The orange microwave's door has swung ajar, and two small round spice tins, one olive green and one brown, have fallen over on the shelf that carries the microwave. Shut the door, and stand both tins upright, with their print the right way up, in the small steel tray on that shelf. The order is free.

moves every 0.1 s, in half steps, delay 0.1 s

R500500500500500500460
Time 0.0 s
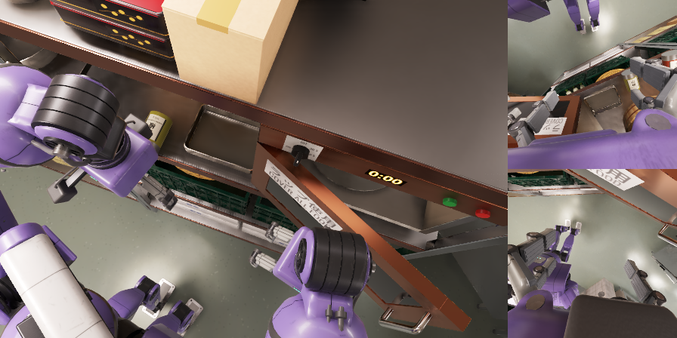C571 R530663257500600500583500445128e514643185 L459646293500600500417500556128e387626304

R506504500503500499460
R513508499508500497460
R528516494515498491500
R546526493523498486460
R555532492528496483460
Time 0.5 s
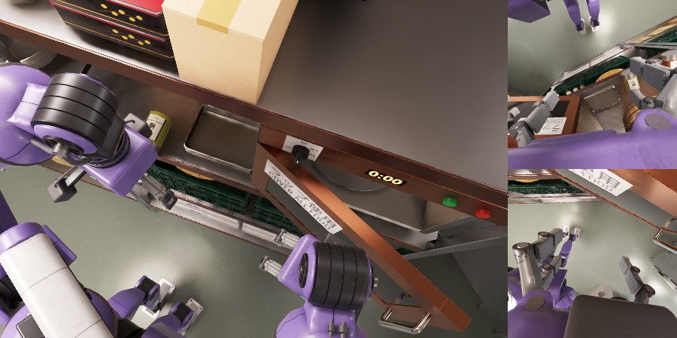C571 R535666256505600508584500445102e516646181 L459646293500600500417500556128e387626304

R559532492530496480460
R562530486530496480460
R565528479528496483460
R569526468526498485460
R575524459526498485473
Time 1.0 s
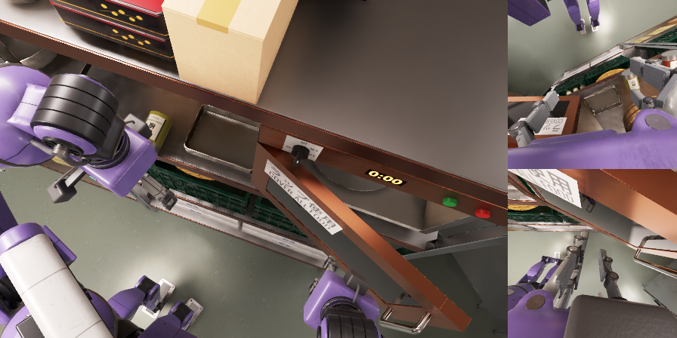C571 R552674252521591536586500448021e533671167 L459646292500600500417500556128e387626304

R576522455523498486500e545630505
R574522455520498487500e521602496
R566516464518500488500
R557510487515500489500
R552508515510500491500
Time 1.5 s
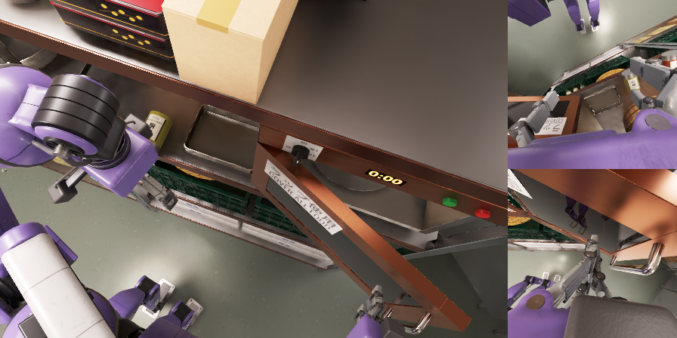C571 R572679241531577556587501450000e545705169 L459646292500600500417500556128e387626304

R548506537507498494500
R546504551507496494500
R545504555506496496500
R544502557508496497500
R541500558509494495500
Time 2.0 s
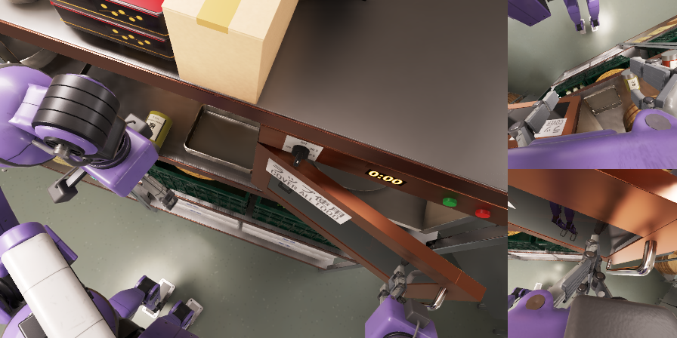C571 R586681254533571563588500453000e545706170 L460646293500600500417500556128e387626304

R539502559509494495500
R535500562509494495500
R532500560508496497500
R526500554508496497500
R519500544e501476513
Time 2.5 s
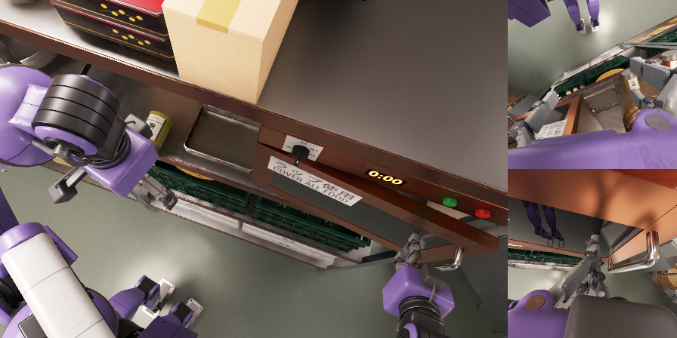C571 R595682269532566568590500457000e545699172 L460646293500600500417500556128e387626304

R514498534503498499500
R512496529
R513496531
R514496534503498499500e508496523
R514496536
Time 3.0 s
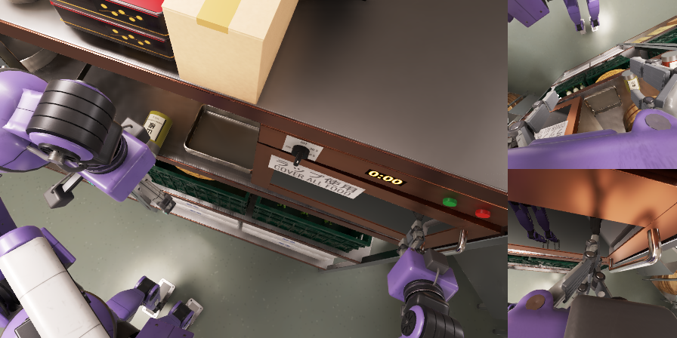C571 R598682276531565569592500460000e546694177 L459645291500600500417500556128e387626304

R511496531
hold
hold
hold
hold
hold
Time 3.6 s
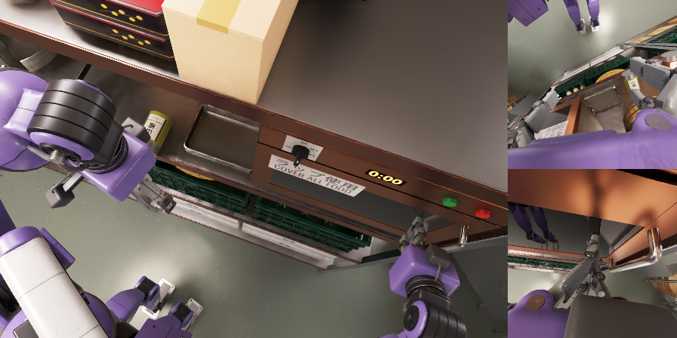C571 R598682277530565569592500460000e546694178 L459645291500600500417500556128e387625304

R506496511 L499516519501498498466
R502496501 L494532530502496494500e478518528
R488498482502500501500e493508475 L487550542506494491500e463532548
R475500462499498502500e497528475 L479566546506492490500e447536550
R458494444499494502500e500544478 L476574544508492486500e438542552
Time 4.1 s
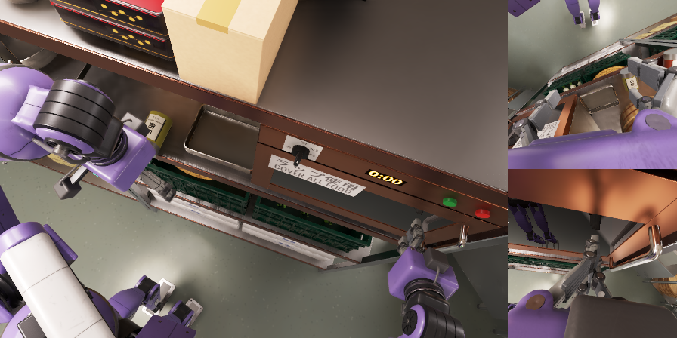C571 R597682275530565570592500461000e545694175 L457654298505600503415502552116e382629310

R442498435497488501500e502552484 L472582547510492485500e435550554
R434500439493484501500e499544482 L474584554510490487500e431548541
R430500444492482503500e498534484 L473584560509490489500
R429500445492480503500 L472580564510490491500e440544525
R431500446492480503500 L471574566511488494500e447538519
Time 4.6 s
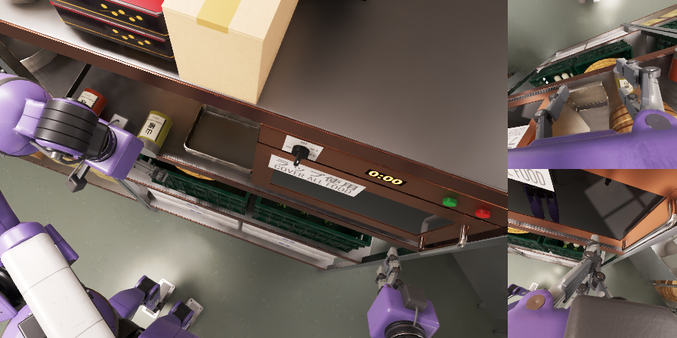C571 R578682257519567572597500475000e545709170 L449680315517597515411509544094e360645324

R444492456495484502500 L470566568512488496500e454534514
R464504472495490502500 L468574573510488502500e464538515
R481502488 L472566575512490503500
L475562572513490501500
R498502499497498501500 L478548554508492501500
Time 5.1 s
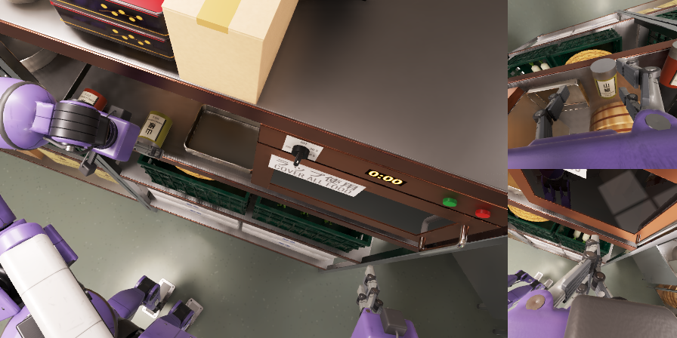C571 R570681251513569571598500482000e545712169 L442699335516595527407506536094e349655328

R499498497 L484530534506494500500
L491514516
hold
L502500501
hold
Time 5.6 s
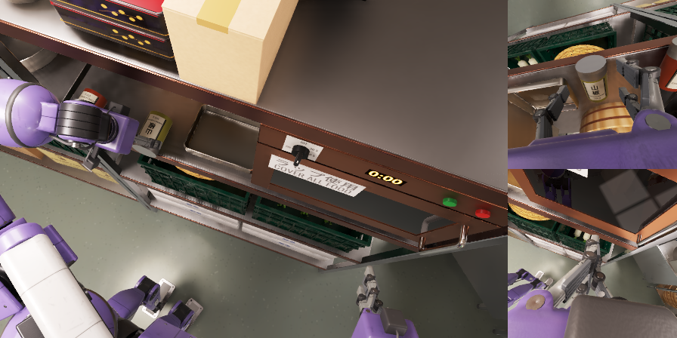C571 R570681251512569571599500483000e545711169 L439703340515594530406505533094e347658329

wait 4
L500500500
hold
hold
L499500497493500501500
L497500497488502502500
L497506497484502502500
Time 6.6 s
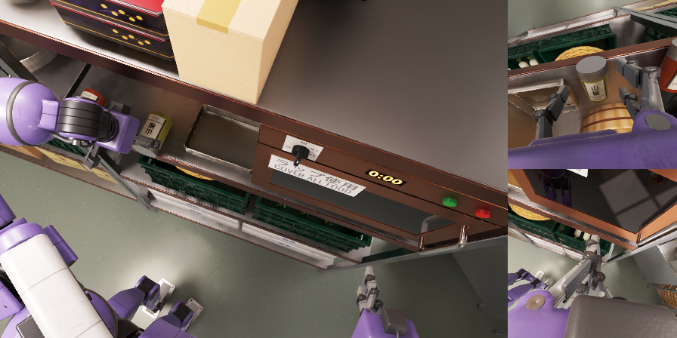C571 R570681251512569571599500483000e545711169 L439703339515595526406505534094e347658329

L498516499481502503500
L504536506486502503500
L509552515e507510509
Re498498495 L508552516e506508507
L507542514500500500460e505510509
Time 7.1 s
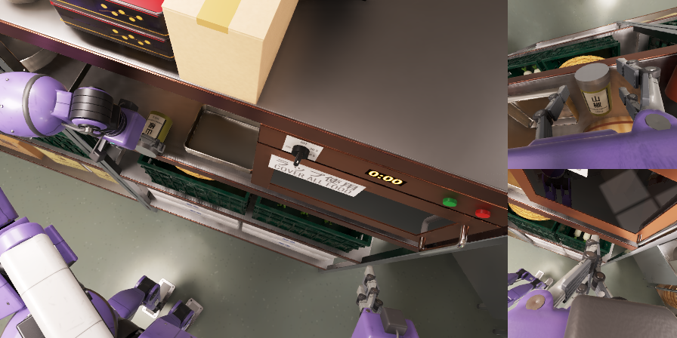C571 R570681251512569571599500483000e545711168 L440713342513598516406507534094e349661331

L505530509500500500460e504506506
L504520506500500500460
L501510503
L500504500500500500460
L500500500500500500460
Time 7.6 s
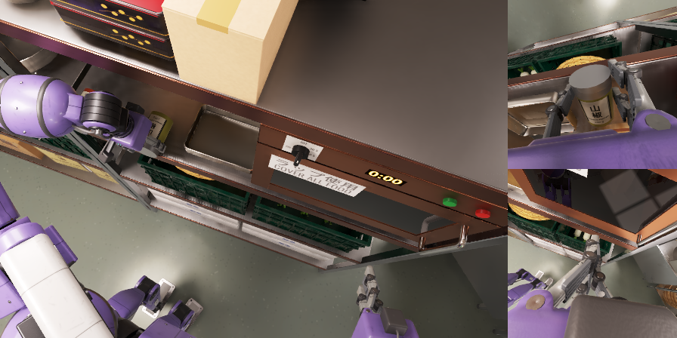C571 R570681251512569571599500483000e545711168 L441718343513598516406506534068e349662333

L500500500500500500490
L500500500500500500490
L500500500500500500490
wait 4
L502490501497496497500
L506478500492490493500
L512468498488484487500
